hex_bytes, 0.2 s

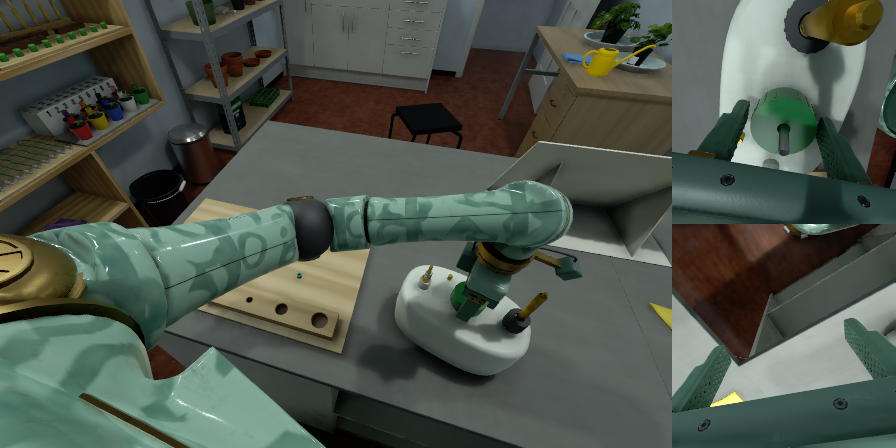R 369 409 -57, 0 100 0, -82 0 57, 110. L 235 458 247, 1 100 1, -54 1 -84, 65. Base. Head 35 47. Camera 597, 0 74 68, 100 0 0

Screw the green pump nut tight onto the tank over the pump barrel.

8008008008008008000007F77FF7DE7FE7FD68F693800800800800800
